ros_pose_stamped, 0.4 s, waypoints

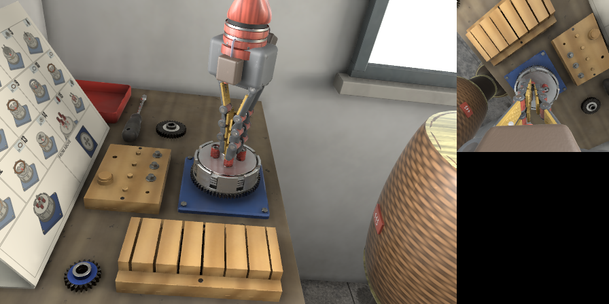R 498 35 934, 0 0 -100, 95 -31 0, 6. Base. Camera 432 551 1256, 11 -83 -55, -97 -20 12
pose: {position: {x: 0.4979, y: 0.0351, z: 0.9340}, orientation: {x: 0.810, y: 0.586, z: 0.000, w: 0.001}}
gripper: {position: 0.0059}
base: {forward: 0.0000, left: 0.0000, turn_left: 0.000}

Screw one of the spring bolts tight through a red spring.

pose: {position: {x: 0.4971, y: 0.0340, z: 0.9334}, orientation: {x: 0.990, y: 0.139, z: -0.001, w: 0.001}}
gripper: {position: 0.0001}
base: {forward: 0.0000, left: -0.0001, turn_left: 0.000}
